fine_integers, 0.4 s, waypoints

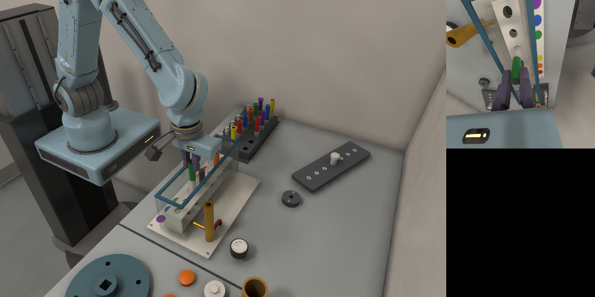R 522 -91 986, 0 0 -100, -100 1 0, 14. Camera 857 -538 1464, -38 69 -62, 88 48 0
52225,-9067,98589,-22148,22274,38,1441

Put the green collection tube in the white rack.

52286,-9033,95116,-22151,22257,-53,976
